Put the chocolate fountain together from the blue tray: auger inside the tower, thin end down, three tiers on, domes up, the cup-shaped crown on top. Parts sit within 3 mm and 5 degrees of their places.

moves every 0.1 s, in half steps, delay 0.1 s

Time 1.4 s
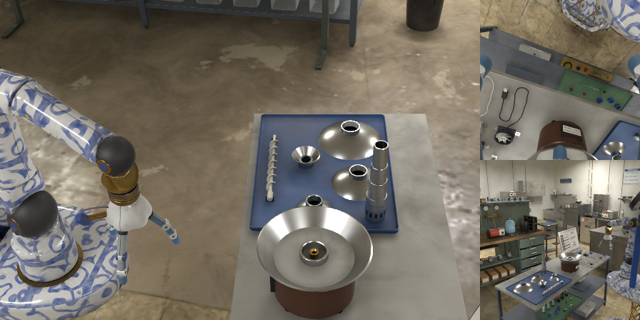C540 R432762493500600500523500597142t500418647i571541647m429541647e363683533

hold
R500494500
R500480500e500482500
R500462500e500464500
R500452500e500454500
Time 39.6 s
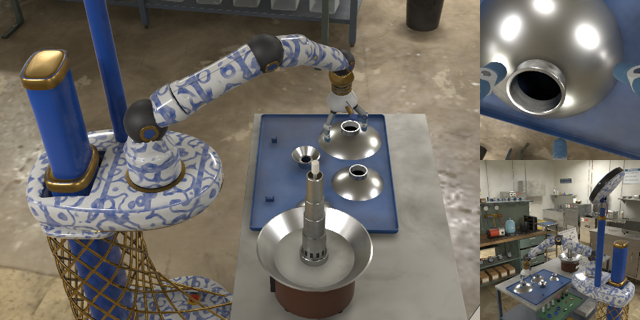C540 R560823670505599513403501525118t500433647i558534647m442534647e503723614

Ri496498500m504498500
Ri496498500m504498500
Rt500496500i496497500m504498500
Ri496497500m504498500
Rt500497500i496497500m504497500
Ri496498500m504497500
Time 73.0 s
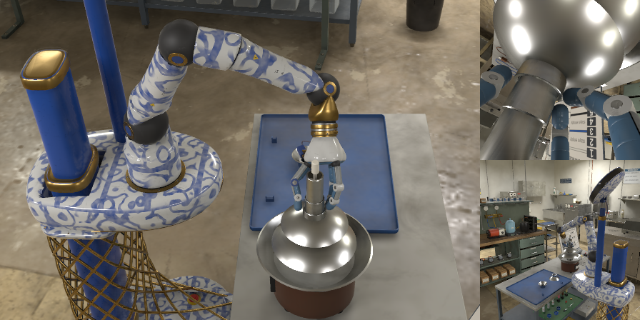C540 R534765523499580440600502502045t500437646i513507645m488507645e460681561

R501490502t500485500i531518501m469518501
R500496500t500489500i528517500m471517500
Rt500494500i519511500m480511500
hold
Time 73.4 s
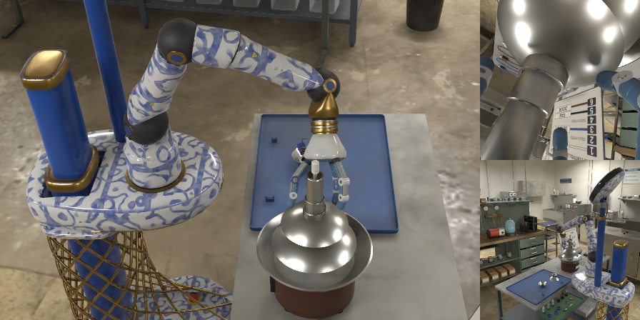C540 R534763524499580440600502502109t500420646i547527647m454527647e460681561

R501496502t500501500
R500486513t500504500
R500472530t500505500
R501460556t500505500
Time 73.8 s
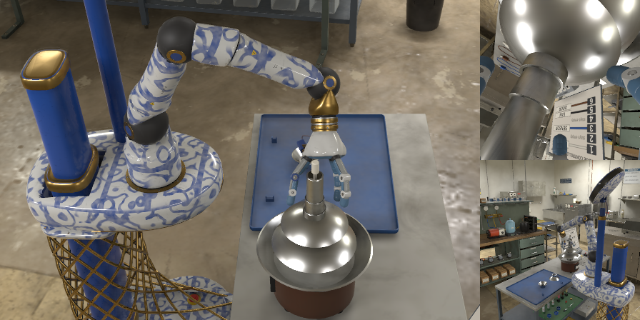C540 R534761525499580440600502502117t500422647i552530647m448530647e459681562

R502454579502500499500t500508500i498499500m502499500
R501466595505504497500t500512500i493496500m507496500
R502488601510508497500t500516500i490494500m510495500
R500530593516514496500t500514500i490494500m510495500e520506503
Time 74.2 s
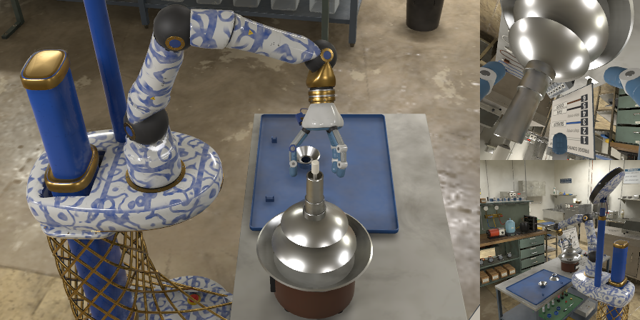C540 R534753542500581441600500500102t500434647i548528647m452528647e457677569

R500566580524520494500t500510500i491495500m509495500
R499586569528522494500t500507500i496498500m504497500
R498592567528522494500t500507500i496498500m504497500
R497594565528522494500t500508500
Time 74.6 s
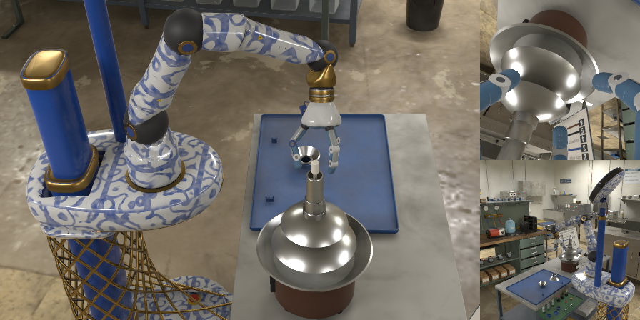C540 R534767560496589455599497486080t500448647i539523647m461523647e462679569

R497592565529522491500t500500499
R496592564529522491500t500504500i493496499m507496499e530526475
R496592564529522491500t500503500i499500500m500500499e530530472
R498594563529522491500t500505500i501501500m499501500
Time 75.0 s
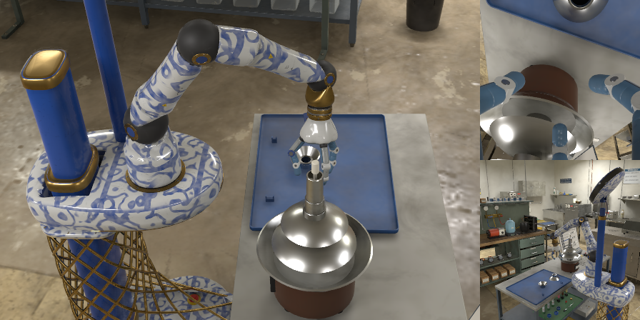C540 R533787574496597474595496470069t500453647i535520646m465520646e469684565

R497594561527520492500t500503500
R496592559527520492500
R498586551525518491500i501500500
R498568535517512493500
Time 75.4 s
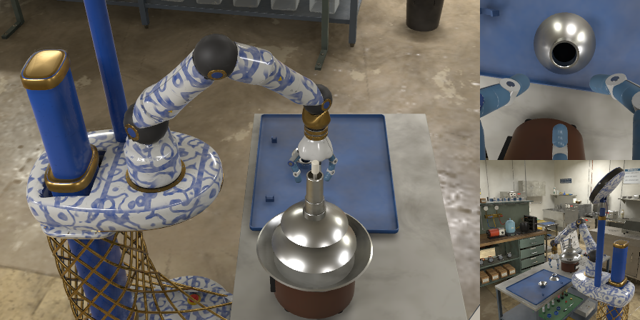C540 R532807587498600493589499455069t500457647i537522647m463521647e477691562

R498550522512506496500e523526488
R499526510e512516489
R499508503e502506495
hold
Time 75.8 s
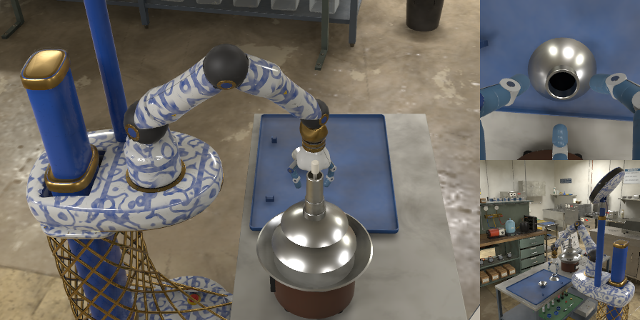C540 R532816591500600500587500451069t500457647i537521647m463521647e482697560

hold
R503512496
R503524496
R504536498
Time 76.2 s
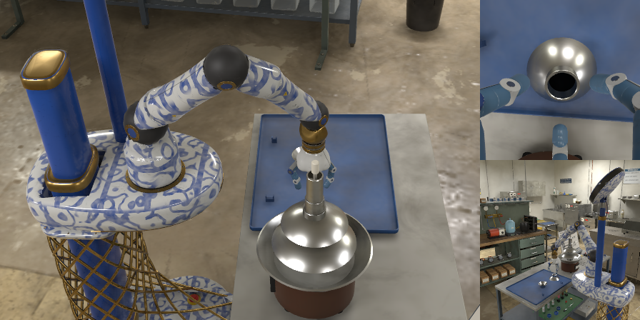C540 R533817591500600500587500451069t500457647i537521647m463521647e483697560

R504540498
R502536499
R500528500
hold
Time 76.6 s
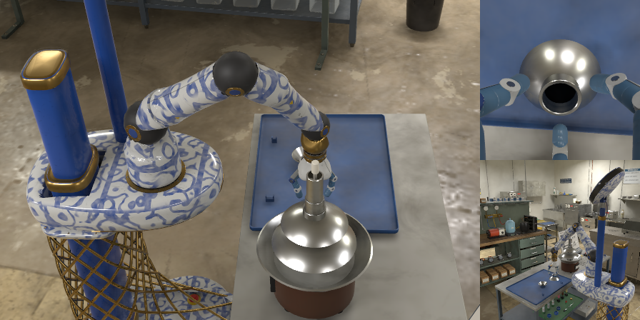C540 R533825591500600500587500451069t500457647i537521647m463521647e487702560

R500504500
hold
Rt500503500i497499500m502498500
Rt500508500i493496500m507496500
Rt500512500i490494500m511494500
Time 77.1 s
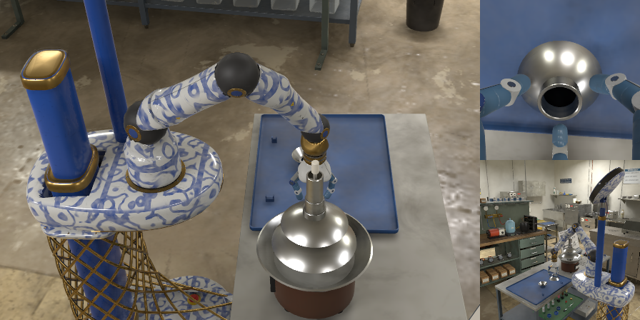C540 R533826591500600500587500451067t500459647i536521647m464521647e488703560

Rt500512500i489494500m511494500
Rt500512500i489494500m511494500
Rt500503499i497498499m504498499
Rt500506498i493495497m507496497
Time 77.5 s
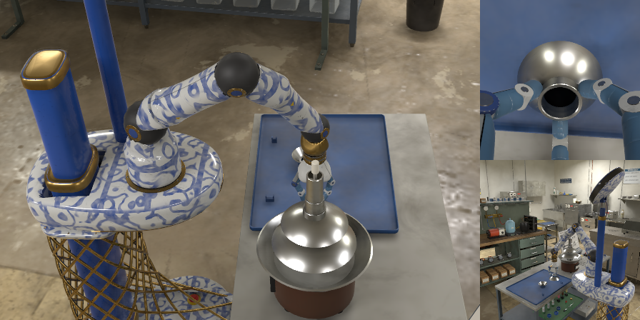C540 R533826591500600500587500451042t500471647i525515647m475514647e488703560

Rt500510496i487492494m512492494
Rt500509496i488493495m511493495
Rt500510496i487492495m512493495
Rt500511496i486491494m513493494
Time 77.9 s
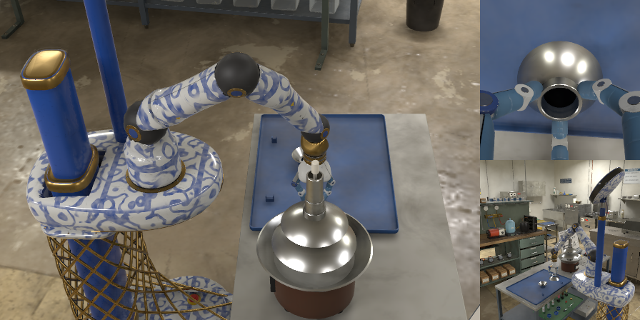C540 R533826591500600500587500451040t500472646i524515646m476513646e488703560

Rt500512496m514492494
hold
R500496500
R500480500
R499458498500502500500
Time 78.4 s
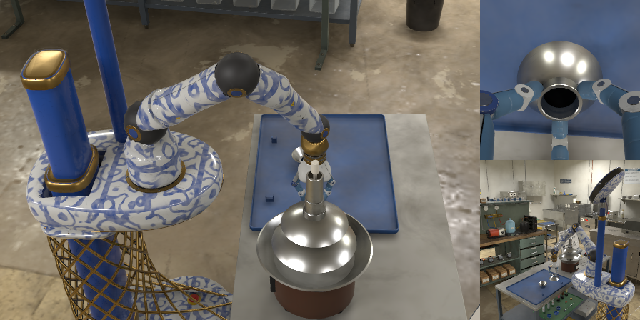C540 R533826591500600500587500451040t500472646i524515646m476513646e488703560

R498430488500506500500e461464487
R498410479500510500500e446456484
R497400465500514500500
R498400458501518502500
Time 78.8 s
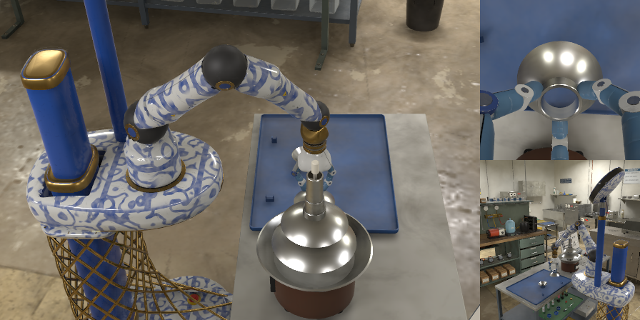C540 R533813588501600500585499448040t500472646i524515646m476513646e480695558

R499398455501520502500i486490493
R498398454501520502500
R496400454498520501500e444466505
R497400452498522501500
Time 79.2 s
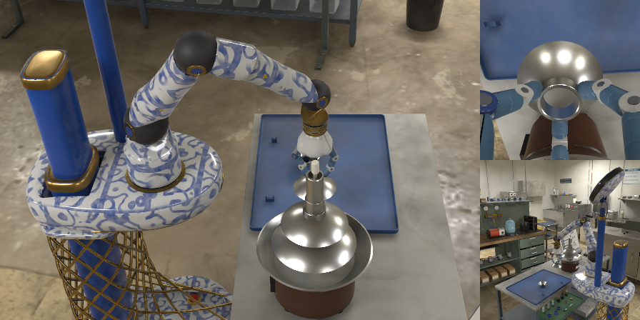C540 R532792579501600500578500437039t500472646i524514646m476513646e466685559

R496398450501522502500
R497400452501522502500
R497400452501522502500
R497400449498522501500
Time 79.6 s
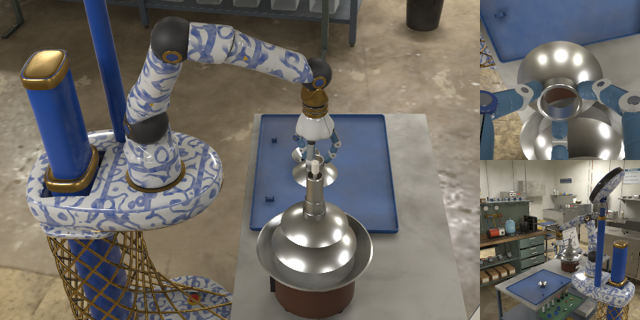C540 R531771570501600500567500426039t500472646i524514646m476513646e455679562

R497400447498522501500e478490510
R495400448501522502500
R497400447501522502500
R497400449498522501500
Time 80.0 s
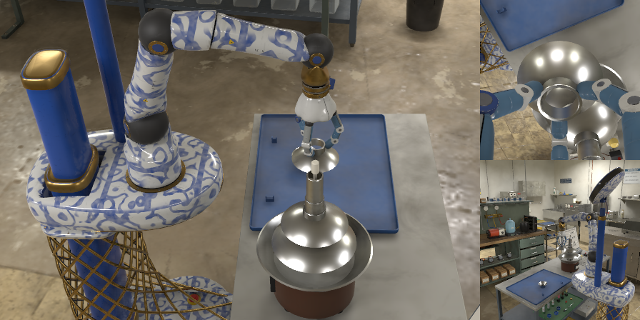C540 R530750559500600500555500416039t500472646i524514646m476513646e450676564

R496400450498522501500
R496400450500524500500
R496404443501526502500
R495414437499528503500
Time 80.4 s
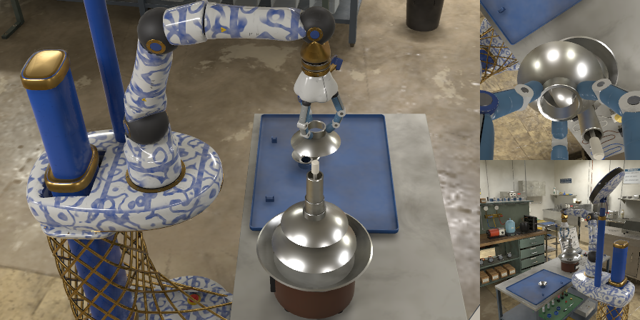C540 R530729549501600500541500409039t500472646i524514646m476513646e450676564

R494442426499532503500e528524464
R492474418498536501500
R492516413498538501500i487490494m514493494
R494548421498534501500
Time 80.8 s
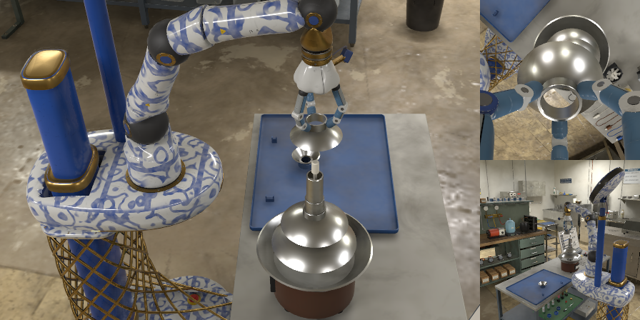C540 R528716534500600501519501402039t500472646i524514646m476513646e455680558

R496566446498524501500
R496572472500512500500
R498560492
R499546498
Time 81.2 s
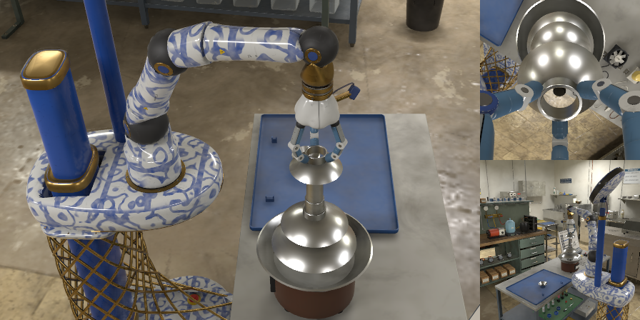C540 R528729523499600501502501400039t500472646i524514646m477513646e455682554

R500524500
R498508501
hold
R500498500
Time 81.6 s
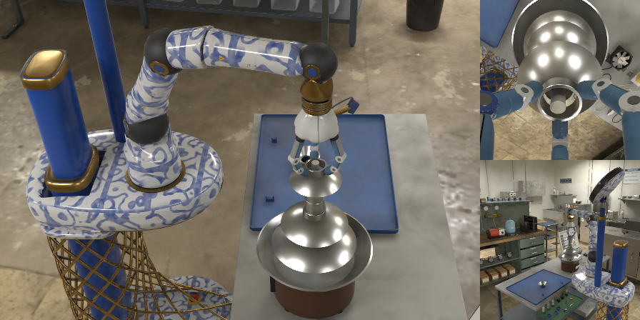C540 R527735522500600501501501400039t500472646i524514646m477513646e453682554

hold
R500500500499502498500
R498504501
R496506502501500497500
R498508501e493500495
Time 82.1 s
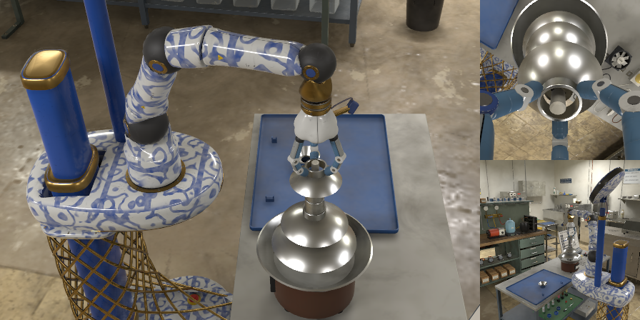C540 R527736522501600500500500400039t500472646i524514646m477513646e453681554

R500508500e494502494
R500508500
R498508501
R498508501
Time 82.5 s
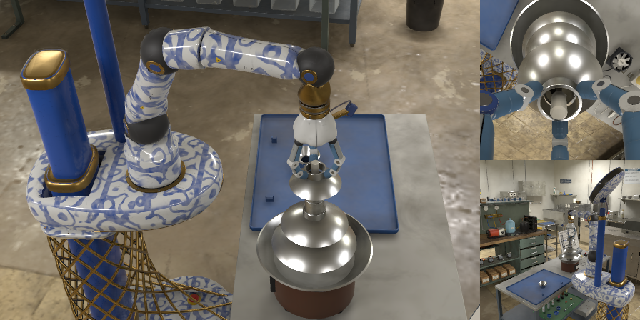C540 R527738522501600501501501400039t500472646i524514646m477513646e451681553

R500508500
R500508500
hold
hold
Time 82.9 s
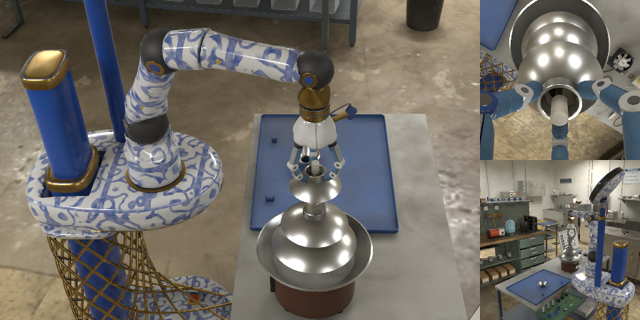C540 R527740522501600501501501400039t500472646i524514646m477513646e451681553

hold
R500514500
R500528500
R500538500
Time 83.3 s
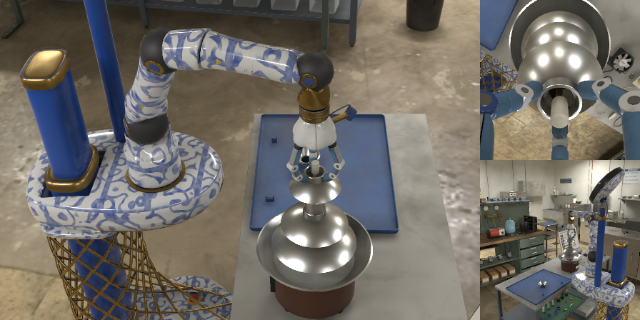C540 R527741523501600501501501400039t500472646i524514646m477513646e451681553

R500542500
R500542500
R500538500
R500528500
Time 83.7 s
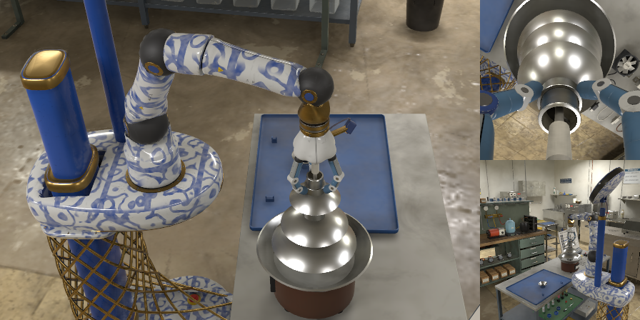C540 R527750522501600501501501400039t500472646i524514646m477513646e451682553

R498518501t500509497i490492496m510494496
R498508501t500503499i497497499m503498499
R500502500t500499500i501500500m499500500
Rt500499500i501501500m499501500
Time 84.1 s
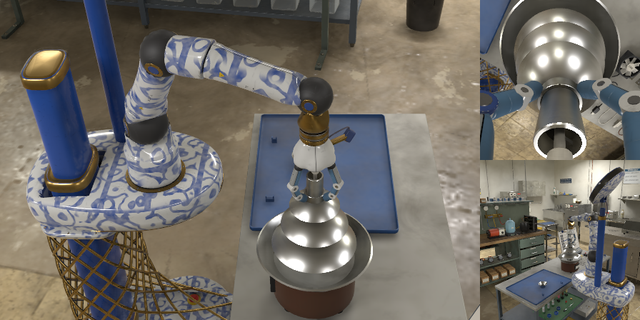C540 R527754522501600501501501400040t500471646i525514646m476514646e451682552

Rt500498500i501501500m499501500
Rt500498500i502501500m498501500
Rt500494500i504503500m494503500
Rt500489500i509506500m490506500
Rt500485500i513508500m486508500
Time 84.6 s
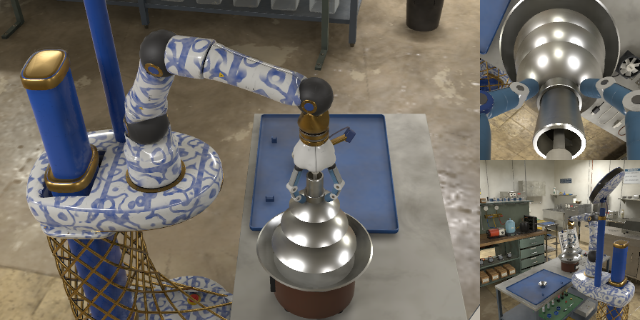C540 R527754522501600501501501400051t500465646i529517646m471516646e451682552

Rt500484500i516509500m484509500
Rt500487500i513507500m487508500
Rt500492500
Ri504502500
